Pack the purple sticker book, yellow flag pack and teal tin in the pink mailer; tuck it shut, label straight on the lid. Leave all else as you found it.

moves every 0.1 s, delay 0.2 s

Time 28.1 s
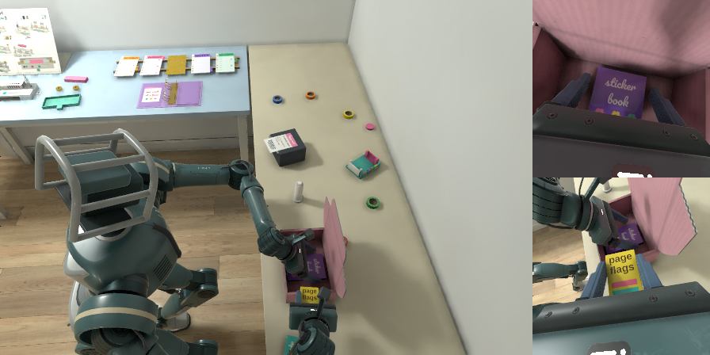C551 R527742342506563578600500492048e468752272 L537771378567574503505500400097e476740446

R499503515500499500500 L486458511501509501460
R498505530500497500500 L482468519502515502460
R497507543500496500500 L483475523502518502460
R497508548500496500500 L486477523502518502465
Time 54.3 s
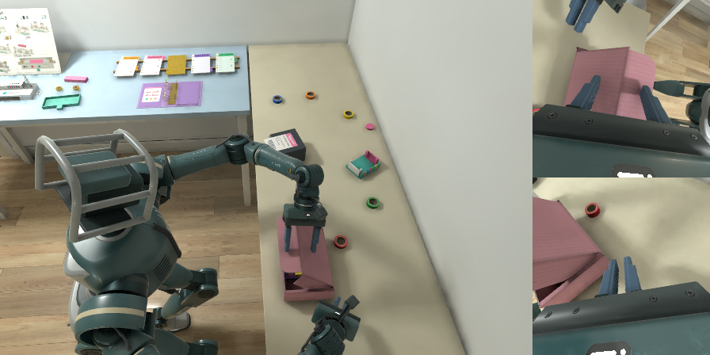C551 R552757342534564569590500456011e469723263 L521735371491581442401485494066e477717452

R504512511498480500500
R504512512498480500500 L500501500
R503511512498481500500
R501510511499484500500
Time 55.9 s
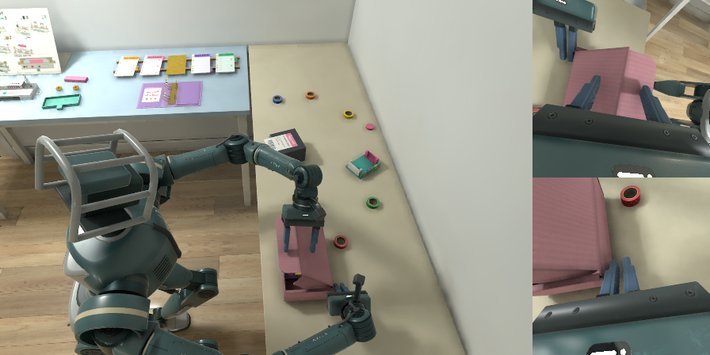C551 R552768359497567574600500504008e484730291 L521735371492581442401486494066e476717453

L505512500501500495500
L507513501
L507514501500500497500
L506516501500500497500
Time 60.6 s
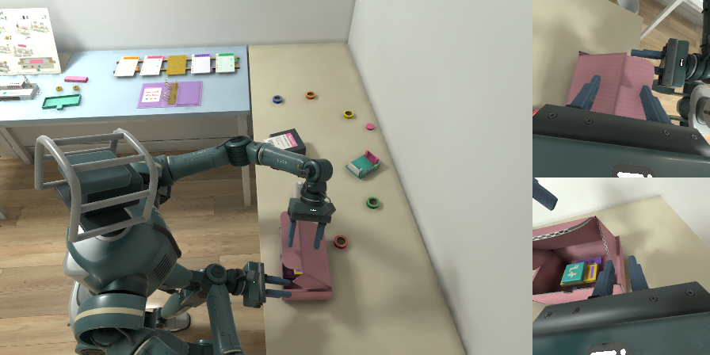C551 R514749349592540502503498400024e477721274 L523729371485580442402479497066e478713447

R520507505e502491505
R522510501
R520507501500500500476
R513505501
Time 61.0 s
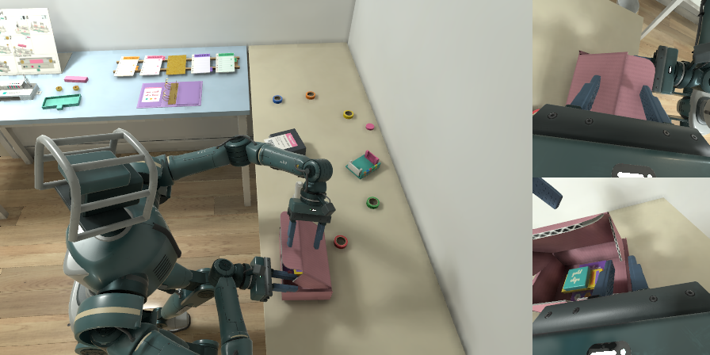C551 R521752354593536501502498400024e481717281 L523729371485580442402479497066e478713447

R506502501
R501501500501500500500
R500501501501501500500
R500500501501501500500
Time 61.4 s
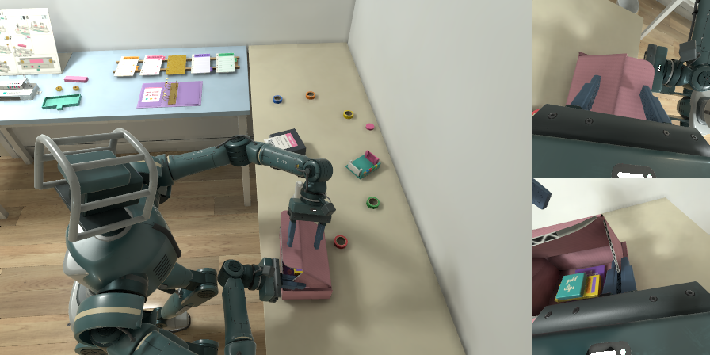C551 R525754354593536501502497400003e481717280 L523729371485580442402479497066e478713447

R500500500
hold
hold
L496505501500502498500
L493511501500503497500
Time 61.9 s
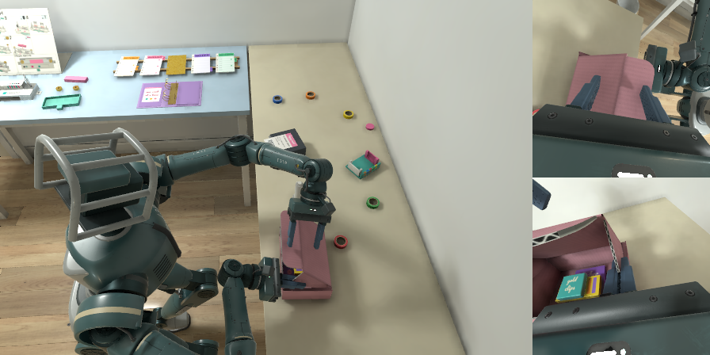C551 R525754354593536500501498400002e481718281 L523729371485580442402479497066e478713447

L493514501500502496500
L497514501500501496500
R500500500 L500513501501500497500
L502514501501500497500
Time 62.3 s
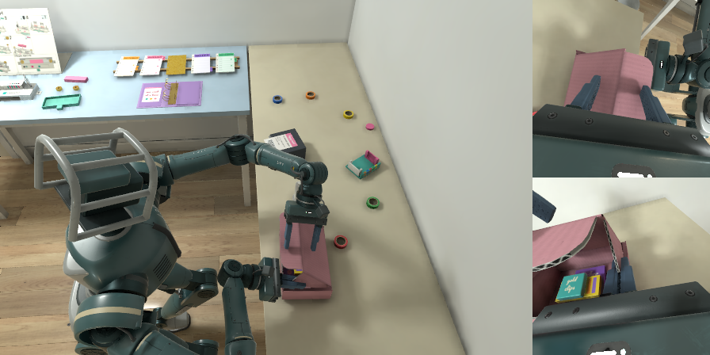C551 R525754354593536500501498400002e481718281 L521733371487580442401484499066e477715451

L504514500500500497500
L506514500500500496500
L508513501501500496500
L509511501501500495500
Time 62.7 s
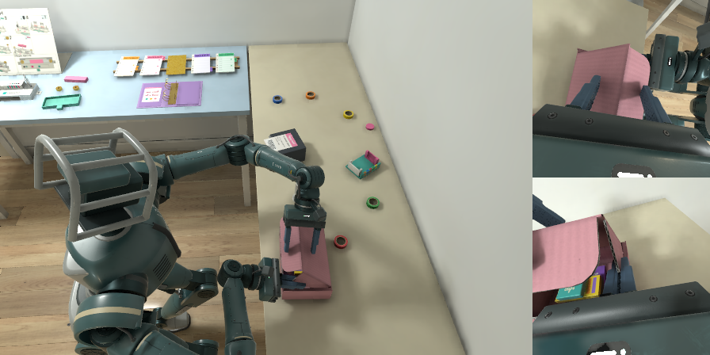C551 R525754354594535500501498400002e481718281 L521737371490581442401488500066e477718453

L510510501501500495500
L510509501501500495500
L511507500501500495500
L510505500500499496500
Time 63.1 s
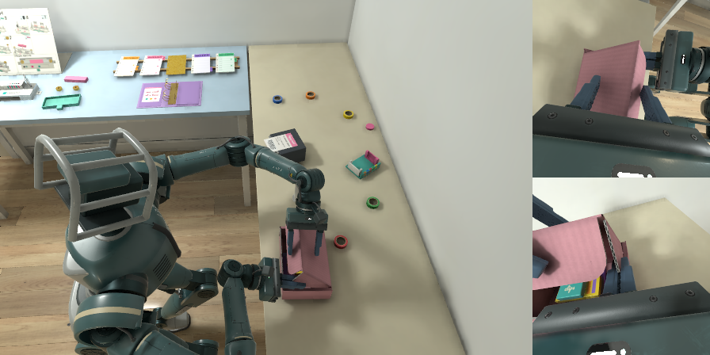C551 R525754354593536500501498400002e481718281 L524741371495581442400493500066e477719453

L502502500500499499500
L494499500500500502500
L490495500500500504500
L490492500500500505500
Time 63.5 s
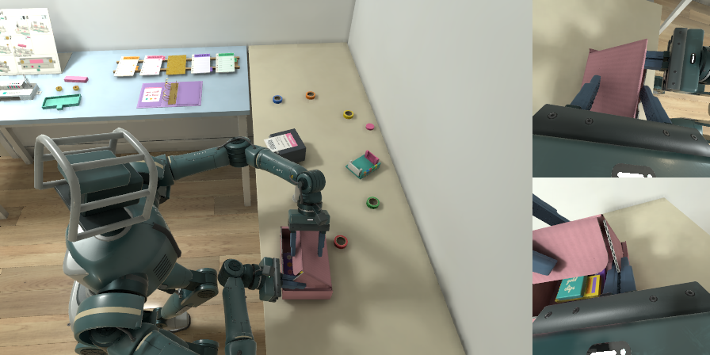C551 R526754354593536500501498400002e481718281 L526742371497582442400496500066e477720453

L492492500500500505500
L495493500500500504500
L498495500
L499498500500500501500
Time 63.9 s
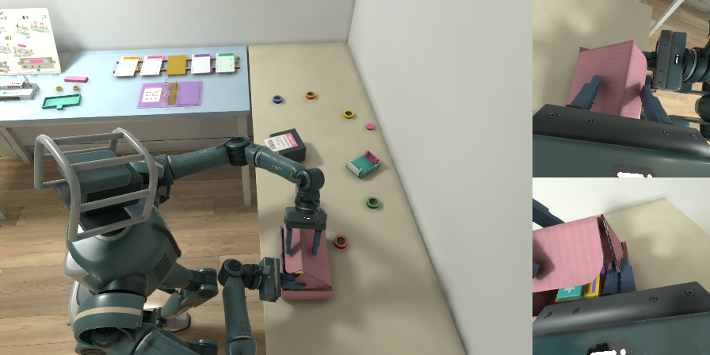C551 R526754354593536500501498400002e481718281 L522739371491581442401489500066e477719453

hold
hold
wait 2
R499500500501499500516
hold
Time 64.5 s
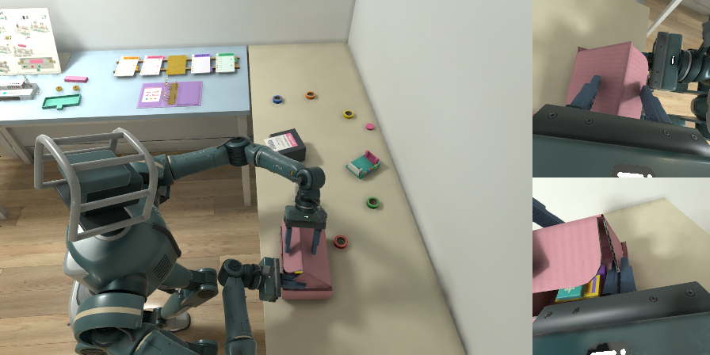C551 R526754354593536500501498400002e481718281 L522738371490581442401487500066e477718452

R500500500
hold
R495498499
R484494499e500492502
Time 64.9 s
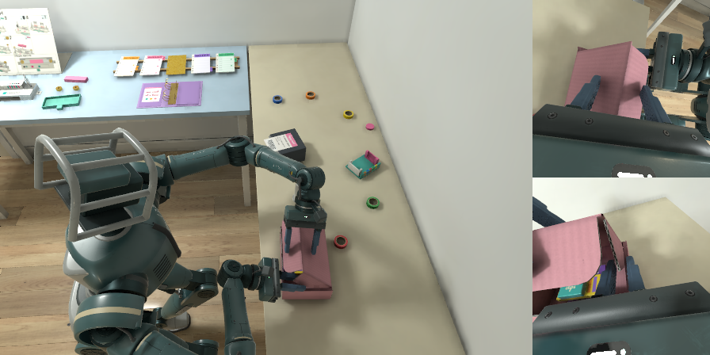C551 R525754354593536501502499400018e481718280 L522738371489581442401487500066e477718452

R473489499500500503500e500480507 Le499497500
R467487499499500507500e499468507
R472488489499501512496e492467494
R486495473499501517500e480479468
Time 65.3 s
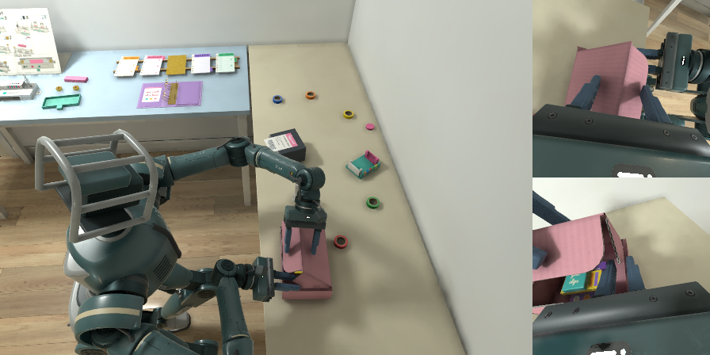C551 R519752354593537501502499400018e481714281 L522738371489581442401487500066e477719452

R503500468498498516497
R516502478495493511500
R525502490493488507500
R530503493492485506500
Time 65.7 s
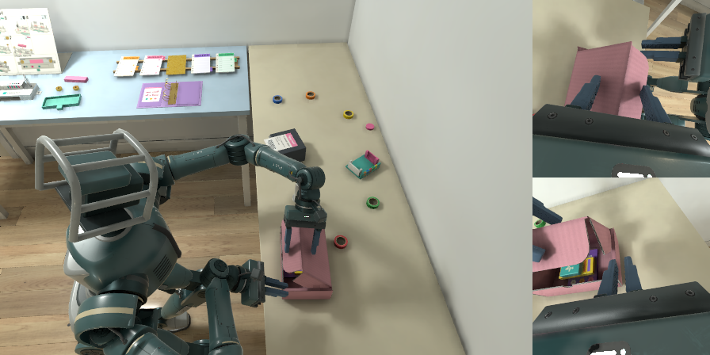C551 R513749346584555501502498400013e474705272 L522738371489581442401487500066e477717453

R529503493493483507500
R528503493494482507500
R526503494495482507500
R523504495495481507500
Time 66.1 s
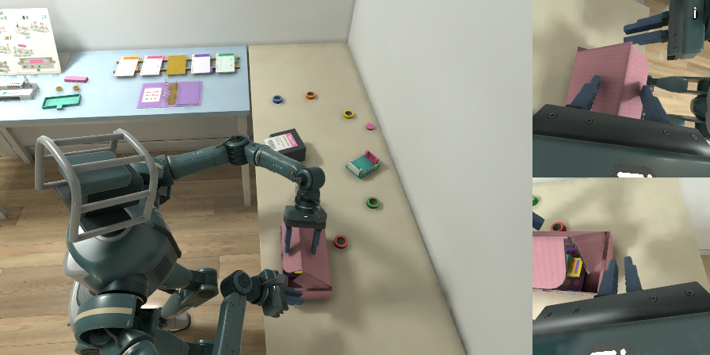C551 R524750342576564511523490403013e467706262 L522738371489581442401487500066e477718453

R521503496496481507500e495499495
R519503497498481506500e497497498
R518503498499480505500e500501500
R516504499499480505500
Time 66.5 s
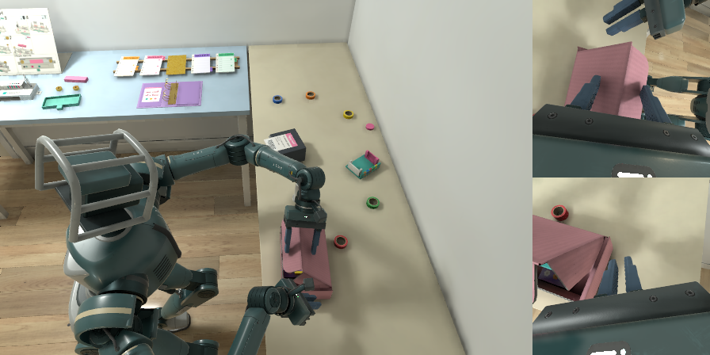C551 R533751339564572526548488413013e463706259 L522738371489581442401487500066e477717453

R516504500500480505500
R514505501501480505500
R513506502502480504500
R512507503503480503500
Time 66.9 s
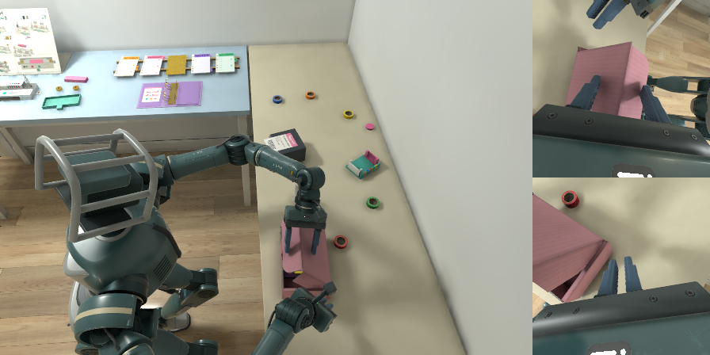C551 R541752338549577541571492430013e464708259 L522738371489581442401487500066e477717453

R512508505503480503500
R512508506504480502500
R511510508505480501500
R510512509505481500500
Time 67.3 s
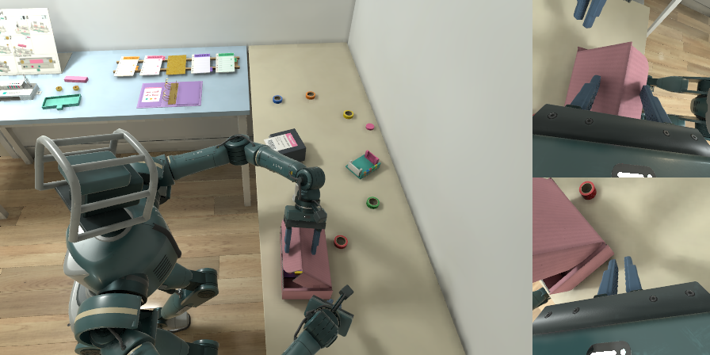C551 R546755339531577555588498453013e469714263 L522738371489581442401487500066e477717453

R510514511506481500500
R511516514506481499500
R510517514506483498500
R508515513506487498500
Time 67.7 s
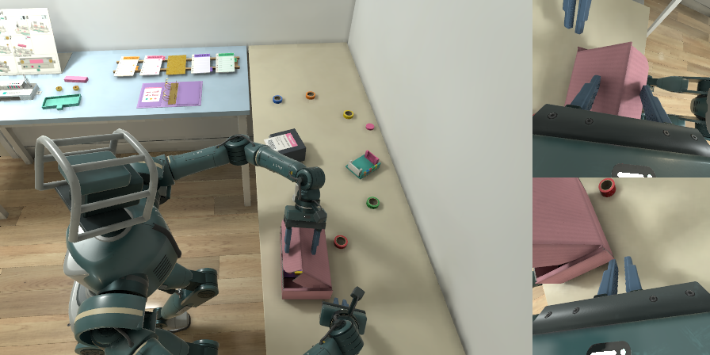C551 R551759343513573567598502479013e476721272 L522738371490581442401487500066e477717453

R506510508504491498500
R503504504
hold
hold
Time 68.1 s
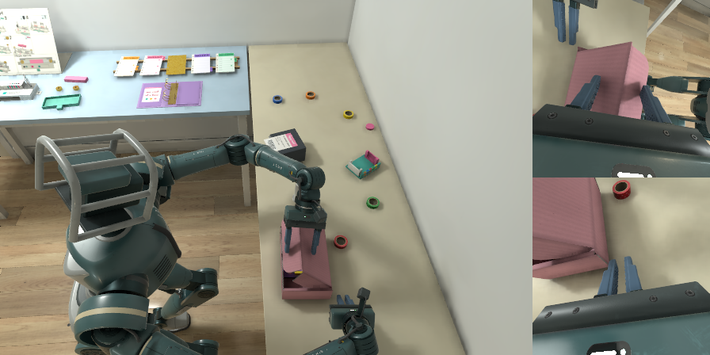C551 R554765348501567574600500499013e482728284 L522738371489581442401487500066e477717453

R497503514500501500497
R493505527
R491507531
R493505524 L501501500
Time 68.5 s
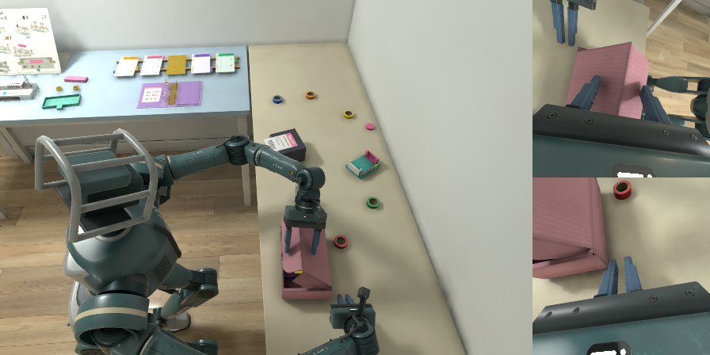C551 R554766350501567574600500499011e482728285 L522738371489581442401487500066e477717453

R495503515 L502503500500500497500
R496501508 L503506500500500495500
L503510500500500495500
R498501502 L502513500
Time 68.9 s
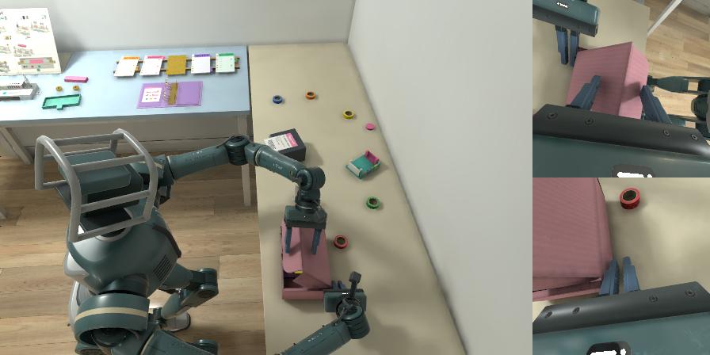C551 R551768360501567574600500499009e483729287 L522738371490581442401488500066e476718453

L502514500500500497500
L502513500501500497500
L502509500
L501504500500500499500
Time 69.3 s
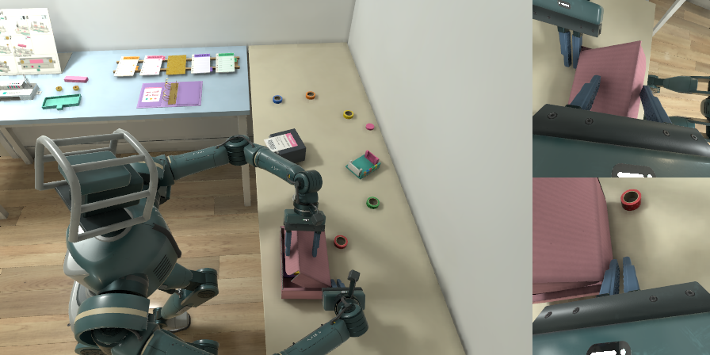C551 R551768361501567574600500499009e483729287 L523743371494581442400493500066e476720455

L501501500
hold
L501501500500500499500
L501505500500500496500
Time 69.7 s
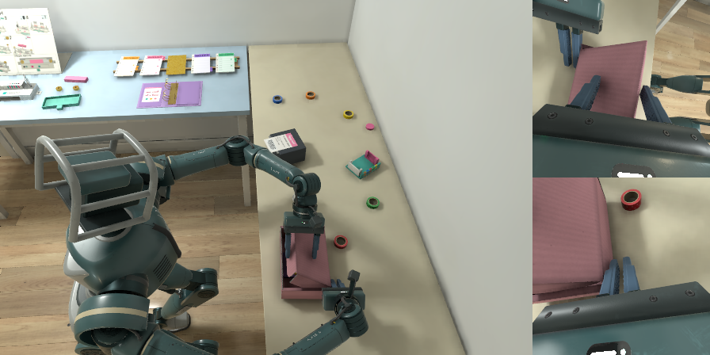C551 R551768361501567574600500499009e483729287 L523745371495582442400495500066e476721455

L500509500500500494500
L499511500500500492500
L498511500500500490500
L497512500500500488500
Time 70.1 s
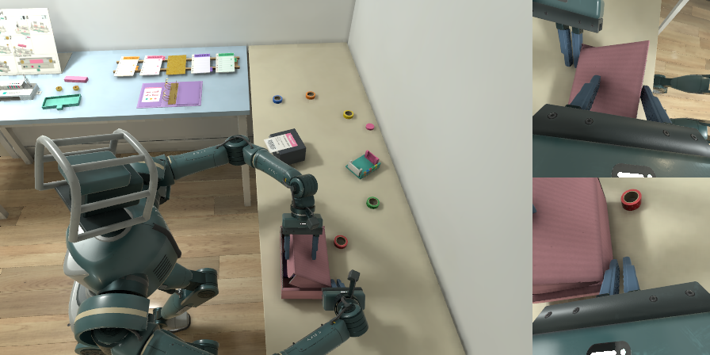C551 R551768361501567574600500499009e483729287 L523747371499582442400499501066e475722457

L497512500501500487500
L497512500501500488500
L497510500500500490500
L497509500500500494500
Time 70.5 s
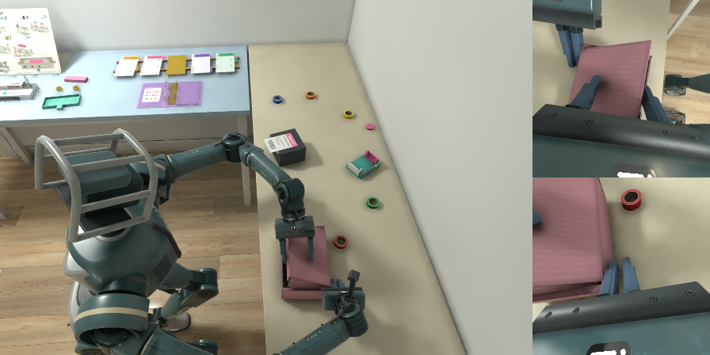C551 R551768361501567574600500499009e483729287 L521751371512581442401515501067e473724462

L498509500500500498503
L499508500500500504500
L501507500500500510508
L500505500501500515500
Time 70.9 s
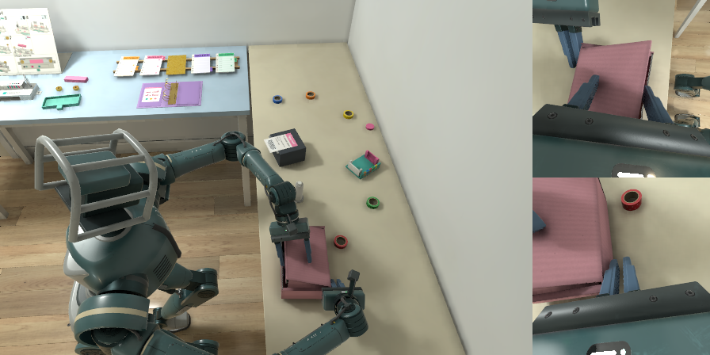C551 R551768361501567574600500499009e483729287 L520754371520579442403525501070e471726466

L498503500501500516507
L496505500500500516500
L496505500500500515500
L497506500500500513500
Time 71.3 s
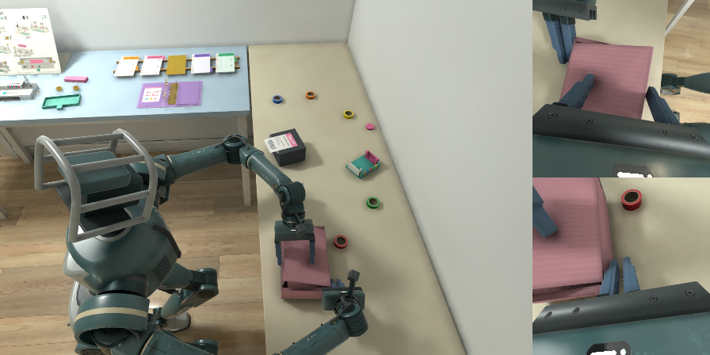C551 R551768361501567574600500499009e483729287 L520755371506582442400507501086e473726462

R500500499 L498506500501500511500
L498506500501500510500
L499506500500500508500
L499505500
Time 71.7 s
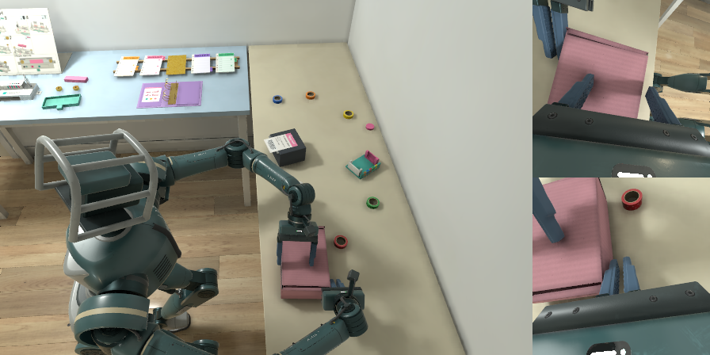C551 R550768361501567574600500499009e483729287 L519757371493581442400492501086e474727458

hold
hold
R508488500500500500519 L498490504502500501460
R514474500 L496478511503499500460
